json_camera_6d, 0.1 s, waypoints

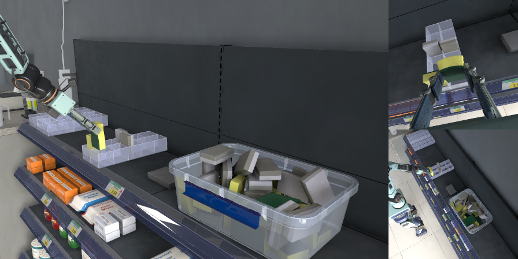R -375 -7 1229, 52 55 65, 67 21 -72, 46. Camera 480, 1 -96 -27
{"arm": {"position": [-0.375, -0.007, 1.229], "rotation": [0.532, -0.806, 0.261, 0.667, 0.209, -0.715], "gripper": 0.046}}

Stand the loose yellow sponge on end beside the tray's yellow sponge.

{"arm": {"position": [-0.377, 0.010, 1.235], "rotation": [0.530, -0.807, 0.261, 0.670, 0.210, -0.712], "gripper": 0.045}}
